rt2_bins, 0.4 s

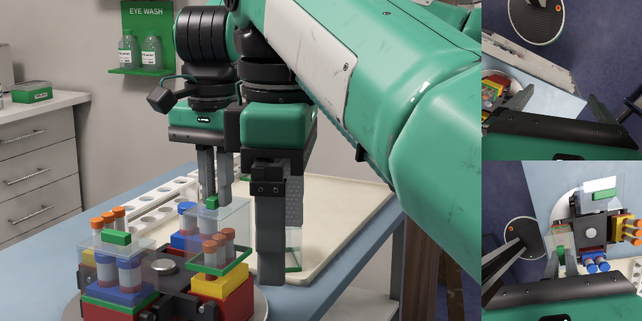R 507 38 1064, -1 0 -100, 96 -28 -1, 13. L 379 328 1133, 0 0 -100, 0 100 0, 110. Base. Camera 306 843 1354, 20 -94 -28, -98 -20 -2

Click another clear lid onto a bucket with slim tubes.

0 128 128 115 128 128 128 255 128 128 128 128 128 128 0 128 128 128
